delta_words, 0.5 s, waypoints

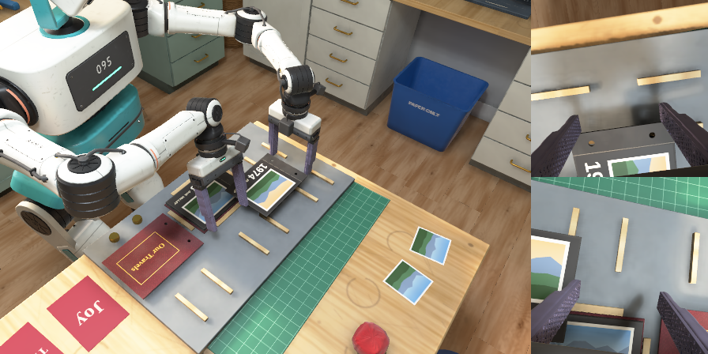R -64 804 633, 18 94 -28, -61 -12 -78, 102. L 94 815 828, 1 100 0, 79 -1 -61, 104. Base. Camera 880, 2 73 68, 100 -3 0

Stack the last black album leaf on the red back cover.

R left 99 near 22 tipaway 1 open 1 L left 105 near 29 tipnear 1 tipleft 1 B500500500
